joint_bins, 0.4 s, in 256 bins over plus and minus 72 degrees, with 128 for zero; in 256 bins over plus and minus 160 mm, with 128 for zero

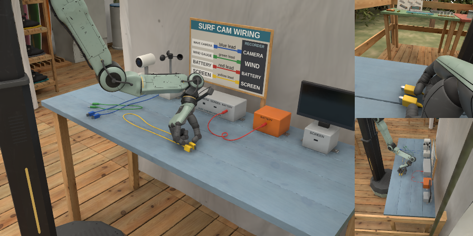R joints 8 16 68 -39 -113 166, 460 -217 812, 7 -50 -86, -98 -17 2, 8, tips 22 36 129, 25 74 125, 7 52 89, -14 48 79. Torso joints 731. Base. Camera -168 -1259 1491, 43 80 -42, 88 -48 0

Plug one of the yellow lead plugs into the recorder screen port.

128 127 129 128 128 128 8 128 132 128 128 126 128 128 128 128 128 128 128 128 128 128 128
